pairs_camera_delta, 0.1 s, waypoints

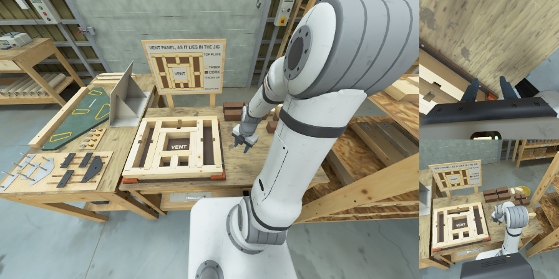R 159 42 712, -1 62 78, 74 53 -41, 48. Base. Head -2 52. Camera 718, 0 -62 -79

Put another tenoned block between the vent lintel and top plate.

position x=+86 y=-13 z=+10 rotation rx=+0.0 ry=+7.1 rz=+8.3 | base forward=+0 left=+0 turn_left=+0.0 | head pan=+0.0 tilt=-0.2
